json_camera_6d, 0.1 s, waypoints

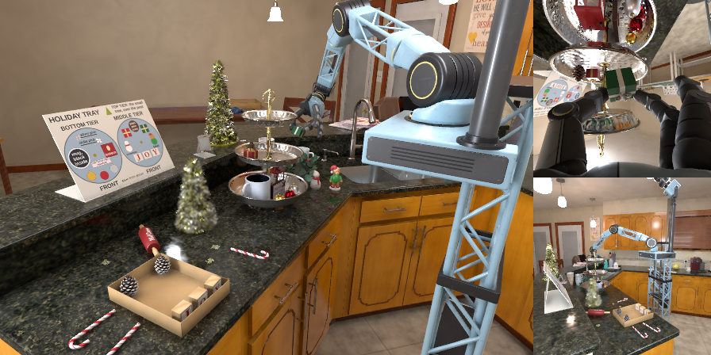R 147 -224 1602, -48 76 -43, 81 19 -56, 40, tips 0 -33 176, 30 95 177, 0 30 178, -30 95 177. Base. Camera 681, 1 -94 -35
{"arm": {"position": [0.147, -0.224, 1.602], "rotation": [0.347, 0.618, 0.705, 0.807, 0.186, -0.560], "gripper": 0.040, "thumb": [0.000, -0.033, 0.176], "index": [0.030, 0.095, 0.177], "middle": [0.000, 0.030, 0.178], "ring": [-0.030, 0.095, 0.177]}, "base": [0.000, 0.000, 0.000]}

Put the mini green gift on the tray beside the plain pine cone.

{"arm": {"position": [0.102, -0.227, 1.611], "rotation": [0.309, 0.626, 0.716, 0.818, 0.209, -0.536], "gripper": 0.026, "thumb": [0.000, -0.025, 0.174], "index": [0.030, 0.094, 0.177], "middle": [0.000, 0.019, 0.175], "ring": [-0.030, 0.094, 0.177]}, "base": [0.000, 0.000, 0.000]}
